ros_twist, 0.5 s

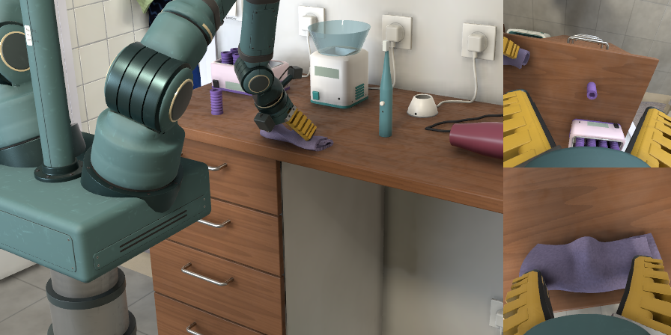R 589 -67 912, 59 -2 -81, -3 -100 0, 76. L 580 181 1125, 0 0 -100, 0 100 0, 87. Camera -825 -1075 1538, 73 57 -38, 61 -79 -4

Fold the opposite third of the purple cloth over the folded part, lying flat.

right_twist: {linear: {x: 0.011, y: -0.001, z: -0.006}, angular: {x: 0.00, y: 0.34, z: 0.13}}
right_gripper: {position: 0.075}
left_twist: {linear: {x: 0.000, y: 0.000, z: 0.000}, angular: {x: 0.00, y: 0.00, z: 0.00}}
left_gripper: {position: 0.087}
